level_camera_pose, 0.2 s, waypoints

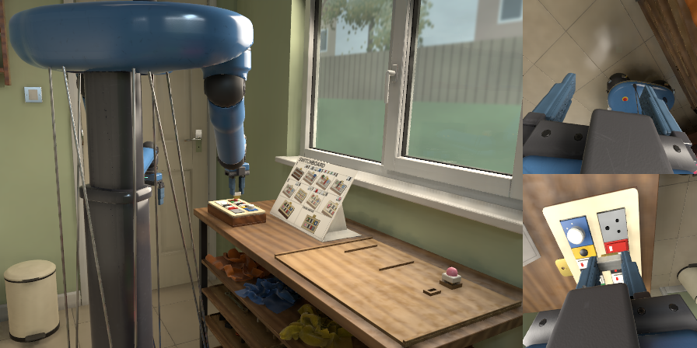R -97 418 1800, 0 100 0, -86 0 -51, 33. L -474 471 1823, 0 100 0, 94 0 -34, 94. Base. Camera 548, 0 18 98, 100 -2 0
R476604700500600500414500449033 L382618706500600500594500466094 B500500500

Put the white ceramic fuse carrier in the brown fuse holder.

R476604700500600500414500449000 B502501500
